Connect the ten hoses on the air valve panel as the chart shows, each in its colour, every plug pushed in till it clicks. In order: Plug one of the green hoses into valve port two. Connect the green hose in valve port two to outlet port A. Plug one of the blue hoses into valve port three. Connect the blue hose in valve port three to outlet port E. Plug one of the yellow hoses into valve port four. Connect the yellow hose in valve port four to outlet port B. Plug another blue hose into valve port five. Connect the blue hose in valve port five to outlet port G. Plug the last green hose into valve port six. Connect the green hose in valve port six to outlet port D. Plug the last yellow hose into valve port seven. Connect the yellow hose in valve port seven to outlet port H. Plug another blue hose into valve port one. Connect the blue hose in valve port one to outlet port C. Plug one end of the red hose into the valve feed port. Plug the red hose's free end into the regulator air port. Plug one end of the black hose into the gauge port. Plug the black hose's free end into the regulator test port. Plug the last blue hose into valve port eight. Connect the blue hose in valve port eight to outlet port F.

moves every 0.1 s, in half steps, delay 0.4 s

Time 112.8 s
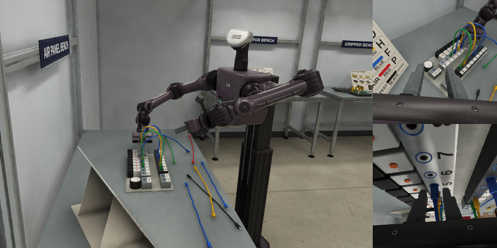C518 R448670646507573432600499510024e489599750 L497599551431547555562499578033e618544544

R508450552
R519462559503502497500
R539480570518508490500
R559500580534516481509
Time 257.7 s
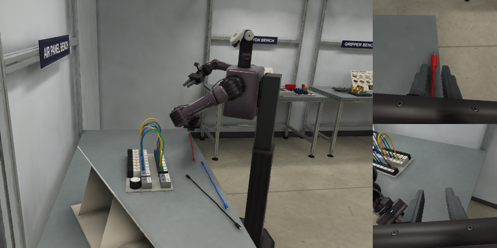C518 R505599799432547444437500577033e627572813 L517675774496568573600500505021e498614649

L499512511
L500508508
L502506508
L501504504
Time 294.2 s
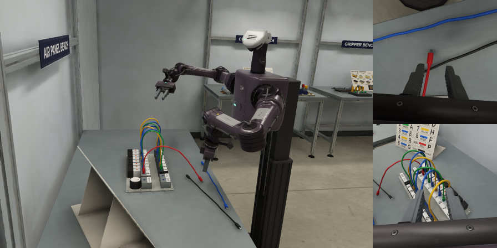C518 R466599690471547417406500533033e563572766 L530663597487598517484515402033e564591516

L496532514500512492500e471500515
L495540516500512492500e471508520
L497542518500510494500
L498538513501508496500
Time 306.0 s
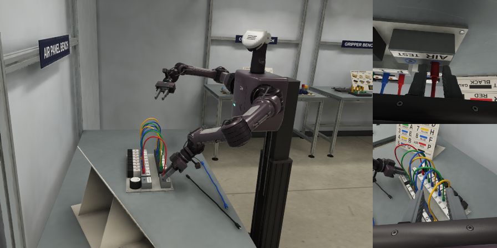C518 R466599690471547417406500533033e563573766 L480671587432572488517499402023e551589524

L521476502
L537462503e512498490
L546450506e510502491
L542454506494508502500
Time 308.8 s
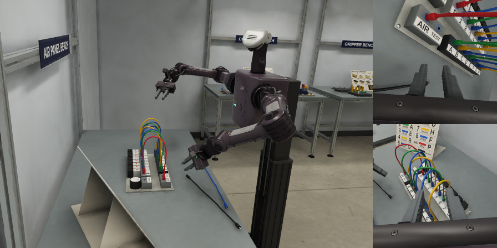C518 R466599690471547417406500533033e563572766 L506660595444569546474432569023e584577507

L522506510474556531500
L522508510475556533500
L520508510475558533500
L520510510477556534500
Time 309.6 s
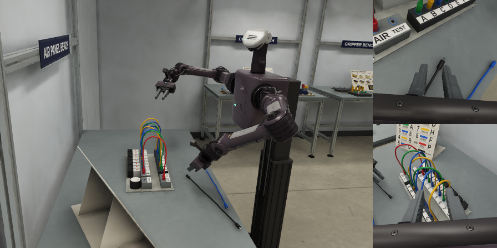C518 R466599690471547417406500533033e563572766 L514663599460567562571479568023e585576507

L506526513496510508500
L503518510
hold
hold
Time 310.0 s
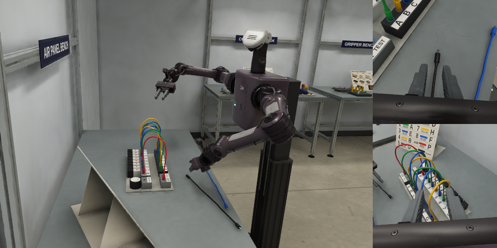C518 R466599690471547417406500533033e563572766 L517667602464568564587499549023e582579508

hold
hold
L497510509
L491524519500502500500
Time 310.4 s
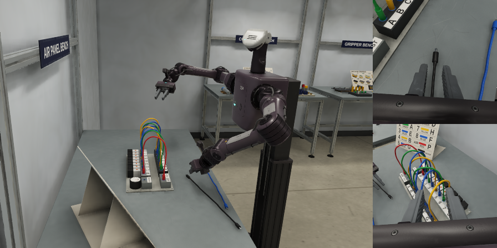C518 R466599690471547417406500533033e563572766 L517670603464568564588500548023e580580508

L489530524500504500500
L487530525
L491528524
L492522521500500500500
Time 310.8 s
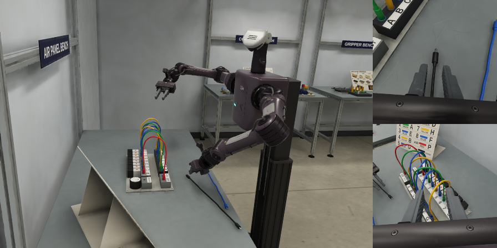C518 R466599690471547417406500533033e563572766 L516672606465568564588500548023e576582510

L493518517
L493514513
L497510509
L498508507
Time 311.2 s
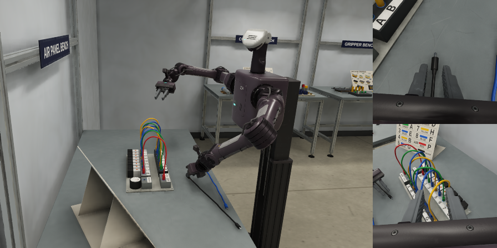C518 R466599690471547417406500533033e563572766 L513679611466568565588500547023e568587513

L499506504
L501504502
hold
L502500499
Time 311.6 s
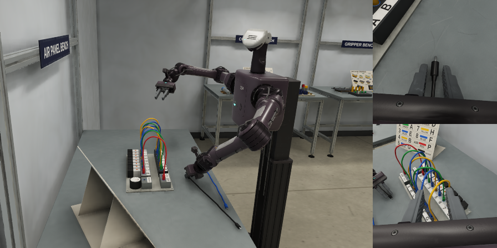C518 R466599690471547417406500533033e563572766 L511681614466568565588500547023e565589515

L502500499500500500477
hold
hold
hold
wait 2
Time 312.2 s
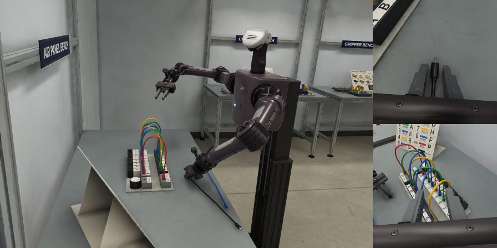C518 R466599690471547417406500533033e563572766 L511682614466568565588500547023e564589516

hold
hold
L504478492
L505456484501498497500
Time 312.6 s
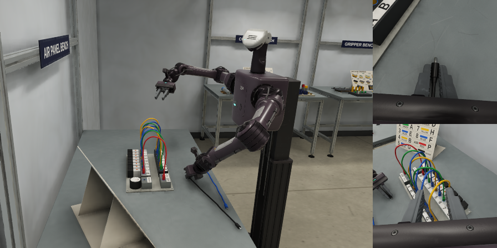C518 R466599690471547417406500533033e563572766 L511682614466568565588500547012e564589516

L504450461507484487500
L500454441511468476500
L490452428516460465500
L480452424518456459500
L468452426519456454500
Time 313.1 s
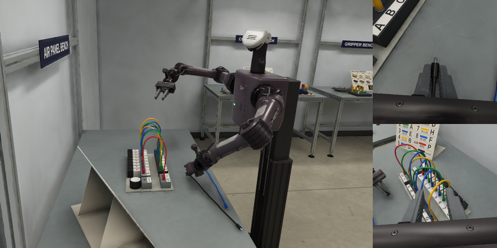C518 R466599690471547417406500533033e563572766 L512675610465569564586495551012e570585512

L461452428519458454500
L454452435519458452500e499474498
L450452440518460450500
L445456446516462451500
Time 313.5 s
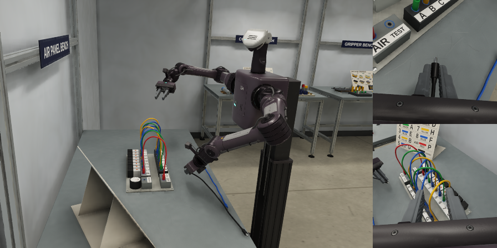C518 R466599690471547417406500533033e563572766 L507664594466571562559464573012e582578508

L443458451515464449500
L439460458515464447500
L434462464515464447500
L430466472513466448500
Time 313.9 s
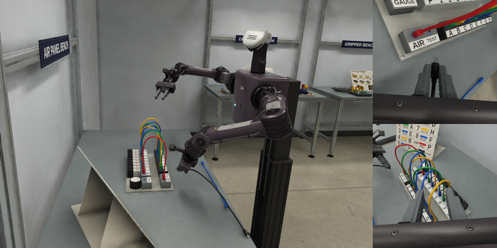C518 R466599690471547417406500533033e563572766 L496654580474573563516439578012e579574508

L429472480510468446500
L433480494510468451500
L440488508508468458500
L457498522506468465500
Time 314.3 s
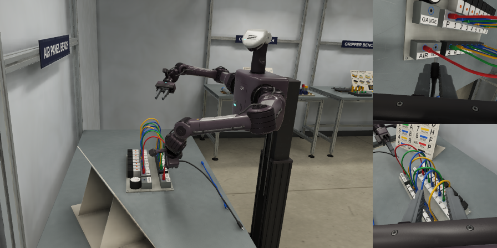C518 R466599690471547417406500533033e563573766 L481646572487574566469434568012e564572513

L472504530504466472500
L480512529502462472500
L481518527502460472500
L481526525504460472500
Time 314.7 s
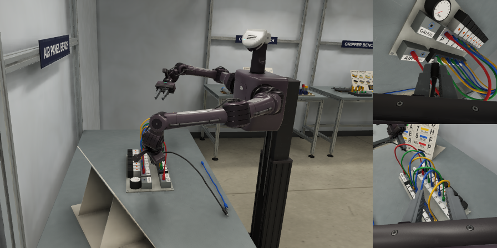C518 R466599690471547417406500533033e564573766 L467644574495572569433447552012e547572525

L484532522506458471500
L487536519505458469500
L490538514506460471500
L495540510504462474500
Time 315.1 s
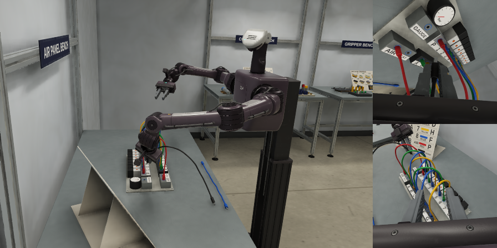C518 R466599690471547417406500533033e564573766 L462648580491572568411463527012e544578528

L498540507504464474500e493524513
L499536504505470477500
L501530502505476484500
L502522499503484489500
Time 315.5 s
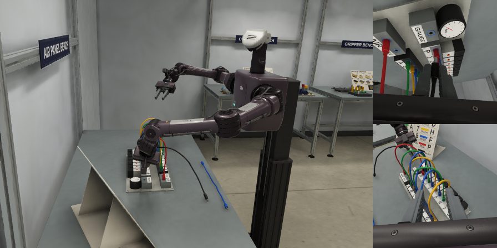C518 R466599690471547417406500533033e564573766 L459657584486572568401485496012e543585530

L503512497501490491500
L504504499
L504500501500498500500
hold
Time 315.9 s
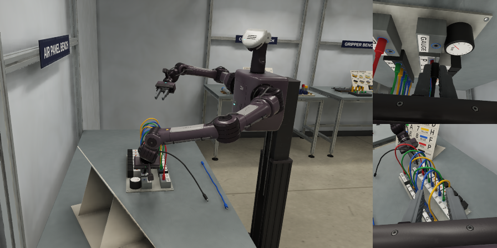C518 R466599690471547417406500533033e564572766 L459664584484572567403499478012e543590532

hold
hold
hold
hold
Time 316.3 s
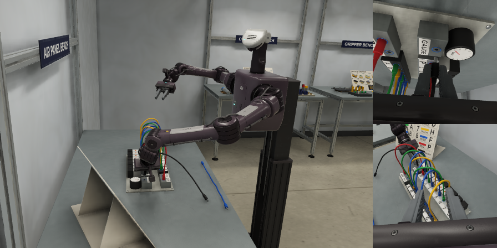C518 R466599690471547417406500533033e564572766 L459664585483572567403501475012e543590532

L503498497
hold
hold
hold
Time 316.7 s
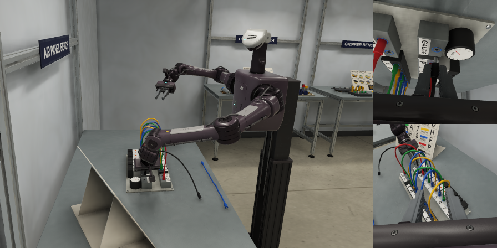C518 R466599690471547417406500533033e564572766 L459664584483572567403501475012e543590532

hold
hold
hold
hold
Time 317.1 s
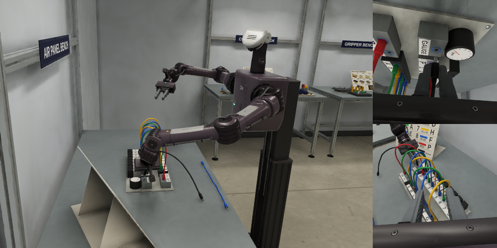C518 R466599690471547417406500533033e564572766 L459664584483572567403501475012e543590532

hold
L504500499
L504504499503500501500
L504506499
L504506499503500501500
L503506501
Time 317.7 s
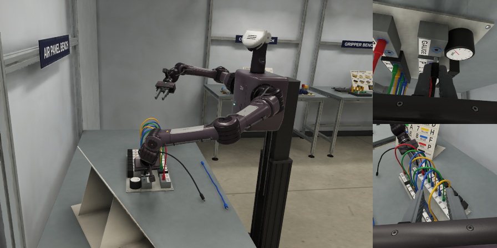C518 R466599690471547417406500533033e564572766 L459664584483572567403501475012e543590532

L503506501502500499500
L504506499502500499500
L504508499
L504508499
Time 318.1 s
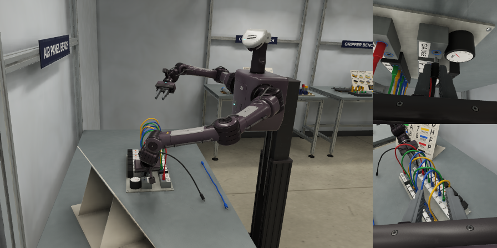C518 R466599690471547417406500533033e564572766 L459666584483571568403501475012e544591532

L504508499
L504508499
L504510499
L504510499
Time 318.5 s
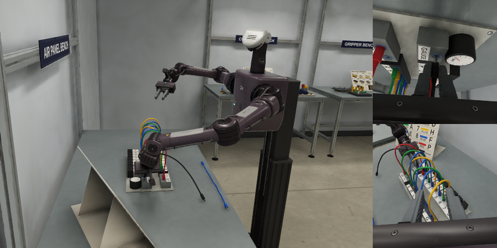C518 R466599690471547417406500533033e564572766 L459668584483571569403501475012e543592533

L504512499
L504514499
L504516499
L504518499
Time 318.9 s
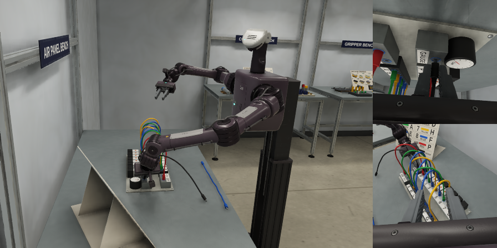C518 R466599690471547417406500533033e564572766 L459670584483570569403501475012e543593533

L506522498
L506522498
L506522498
hold
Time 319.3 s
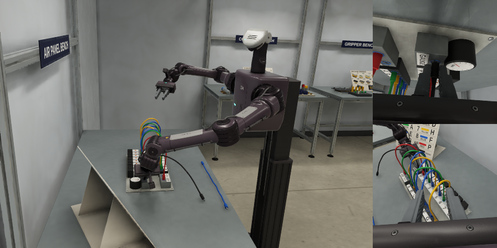C518 R466599690471547417406500533033e563572766 L459671584483570570403501475012e542594534

L506518498
L506512500
L506508500
L506506500
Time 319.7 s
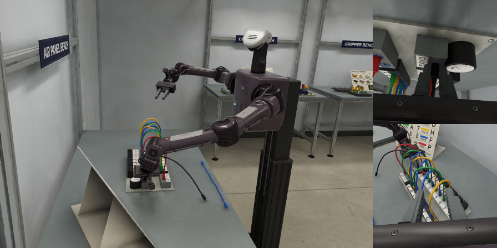C518 R467599690471547417406500533033e563572766 L459671584482569570403500475012e542594535

hold
hold
hold
hold
